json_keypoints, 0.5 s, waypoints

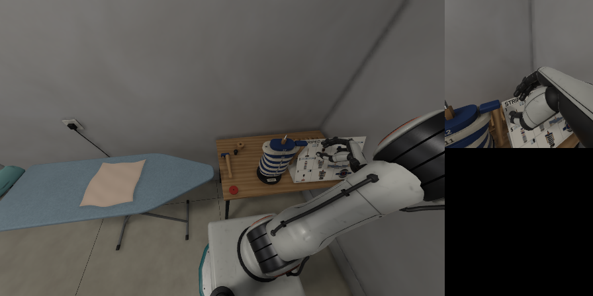R 429 -426 339, 68 31 -66, 63 -71 32, 41, tips 22 35 176, 33 97 178, 9 98 177, -14 58 93, -30 55 84. Base. Camera 16 144 921, 64 -8 -76, -13 -99 0
{"arm": {"points": [347.5, -463.4, 418.5, 409.9, -404.6, 329.2, 448.4, -447.5, 348.6], "thumb": [21.8, 35.3, 176.3], "index": [33.3, 97.2, 177.7], "middle": [8.9, 97.5, 177.5], "ring": [-13.8, 57.6, 93.2], "little": [-29.9, 55.5, 84.5]}, "base": [0.0, 0.0, 0.000]}

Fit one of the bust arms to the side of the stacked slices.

{"arm": {"points": [418.9, -421.1, 502.2, 434.1, -387.7, 384.0, 487.6, -411.7, 399.7], "thumb": [21.7, 35.5, 176.2], "index": [33.3, 97.3, 177.7], "ring": [-14.1, 57.8, 93.0], "little": [-29.5, 55.5, 84.4]}}
